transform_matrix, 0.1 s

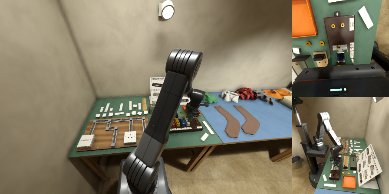R 403 -380 100, 0 0 -100, -100 -1 0, 22. Base. Camera -82 -8 704, 79 -6 -61, -7 -100 0
matrix: 0.014 -1.000 0.000 0.403 -1.000 -0.014 0.000 -0.380 0.000 0.000 -1.000 0.100; gripper: 0.022
base: 0.000 0.000 0.000

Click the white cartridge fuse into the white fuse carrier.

matrix: 0.014 -1.000 0.000 0.403 -1.000 -0.014 0.000 -0.378 0.000 0.000 -1.000 0.096; gripper: 0.017
